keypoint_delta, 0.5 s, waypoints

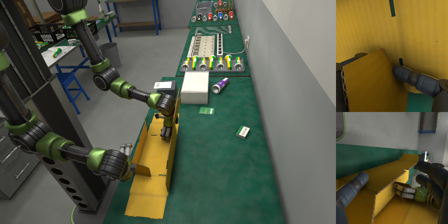R -245 698 574, -6 47 88, -4 -88 47, 73, tips 0 -46 146, 12 45 146, -12 45 146. L -84 793 761, -20 96 -21, 40 28 87, 1, tips 0 9 126, 12 -17 133, -12 -3 127. Base. Camera 796, -7 63 78, 99 11 0

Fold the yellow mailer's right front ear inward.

R499501470500496502500504498t500501499i500499500m500499500 L501509496494498498497501506t500493498i500515494m500501500 B500500500
